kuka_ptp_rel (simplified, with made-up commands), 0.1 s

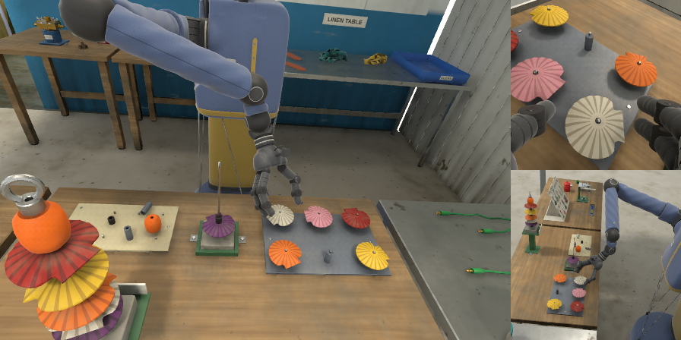R joints 107 16 -113 120 -53 -38 -119, 749 141 76, 64 32 -70, 54 -83 12, 98, tips 0 -61 177, 15 59 178, -15 59 178. Torso joints 564. Base. Camera 1361 -15 655, -80 8 -60, 4 100 9

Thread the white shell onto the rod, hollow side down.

PTP_REL {A1 -0.37, A2 -0.18, A3 -0.47, A4 -0.24, A5 0.45, A6 -0.40, A7 -0.21}
GRIP(98.3)
